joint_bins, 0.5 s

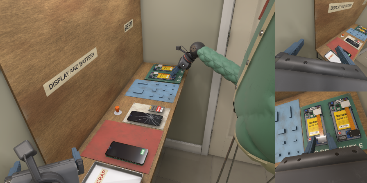R joints -14 18 40 101 49 -69 139, 513 -711 29, 64 6 -77, 9 -100 0, 36. L joints -17 9 13 140 56 -68 136, 534 235 283, 71 -59 -38, -67 -73 -13, 110. Torso joints 930. Base. Camera 192 428 665, 38 -75 -55, -91 -42 -6

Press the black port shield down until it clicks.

128 128 128 129 128 129 127 22 128 128 128 128 128 128 128 255 128 128 128 128
